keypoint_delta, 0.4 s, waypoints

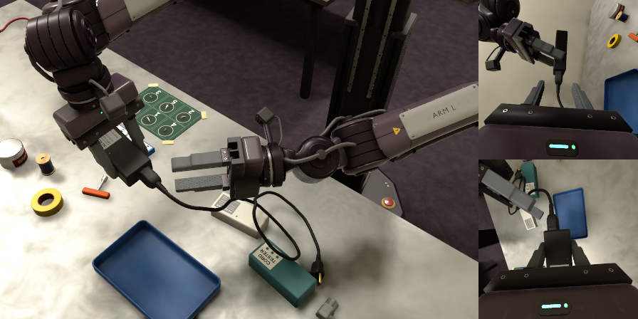R -173 534 487, 22 97 -7, -70 11 -70, 48. L -86 545 463, -99 0 -15, -3 98 20, 55. Camera 780, 0 74 67, 100 0 0

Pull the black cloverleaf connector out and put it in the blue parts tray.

R499499500494502493508499508 L456502497499498498501498498
